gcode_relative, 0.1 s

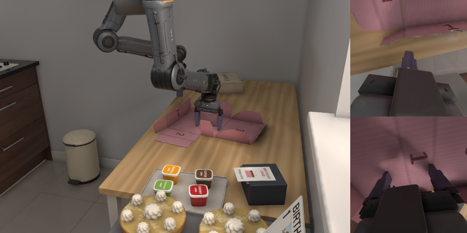R 285 39 14, 0 0 -100, 80 -60 0, 94. L 199 283 87, 0 0 -100, -81 -58 0, 0. Base. Camera -83 -1285 648, 15 91 -39, 99 -17 -2

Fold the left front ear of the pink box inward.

T1 G91 G1 X0.0 Y0.0 Z0.0 A0.0 B0.0 C0.0 S94.0
T2 G91 G1 X0.8 Y4.2 Z-0.1 A-0.1 B-0.5 C4.3 S0.0
